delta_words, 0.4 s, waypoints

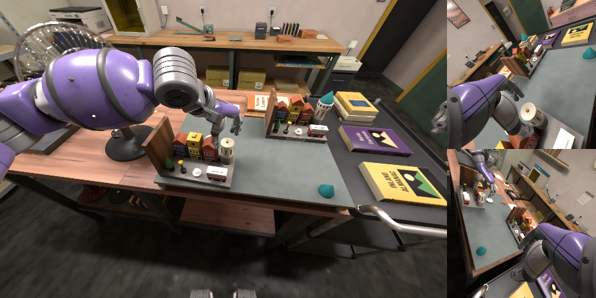R 430 184 190, 0 100 0, -48 0 88, 46, tips 15 16 124, 23 78 126, 7 77 125, -10 40 66. L 7 301 310, 1 100 0, -66 1 -75, 63, tips 15 -8 124, 24 -86 125, 6 -86 125, -10 -40 66. Base. Head 0 49. Camera 466, 0 75 66, 100 0 0

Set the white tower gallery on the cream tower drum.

R right 0 open 1t500500500m500501500r500500500 L left 30 up 20 away 50 tipaway 0 open 1t500500500i500499500m500500500r500500499 B500499500
